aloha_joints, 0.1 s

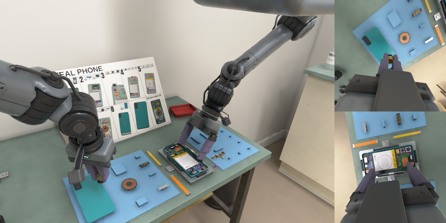R joints 38 43 -103 103 -22 -22 32, 239 -66 44, 0 50 -87, 100 0 0, 90. L joints 16 71 -78 123 -23 -40 61, 224 256 102, 18 -18 -97, -70 -71 0, 14. Torso joints 617. Base. Camera -221 378 521, 71 -52 -47, -57 -82 4
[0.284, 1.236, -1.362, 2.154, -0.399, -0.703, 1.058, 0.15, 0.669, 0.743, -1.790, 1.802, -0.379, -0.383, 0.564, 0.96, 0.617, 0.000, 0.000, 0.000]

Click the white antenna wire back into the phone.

[0.283, 1.235, -1.362, 2.153, -0.398, -0.703, 1.058, 0.00, 0.647, 0.733, -1.797, 1.807, -0.358, -0.400, 0.549, 0.94, 0.617, 0.000, 0.000, 0.000]
